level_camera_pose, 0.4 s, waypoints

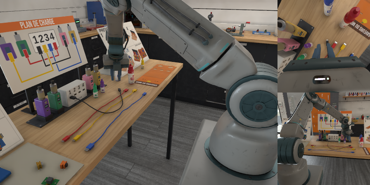R -108 350 918, -8 93 36, 98 0 22, 21. Base. Camera 427, 0 42 91, 100 0 0
R473587480492593536598500522021 B500500500

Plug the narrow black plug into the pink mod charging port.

R475591482494593537598500518021
